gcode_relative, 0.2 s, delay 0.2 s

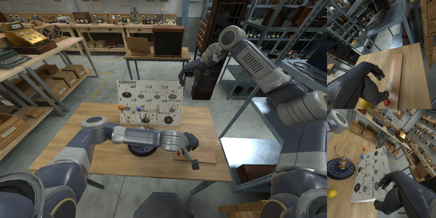R 582 -99 1172, 0 0 -100, 45 89 0, 38, tips 15 20 124, 24 73 125, 6 73 125, -10 40 66, -21 39 60. L 353 -115 928, 0 0 -100, -60 80 0, 37, tips 15 -21 124, 24 -72 125, 7 -73 125, -9 -40 66, -22 -39 60. Base. Camera 114 3 1483, 69 3 -73, 4 -100 0

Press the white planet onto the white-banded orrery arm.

T2 G91 G1 X-0.2 Y0.5 Z-16.2 A0.0 B0.0 C0.0 S36.5
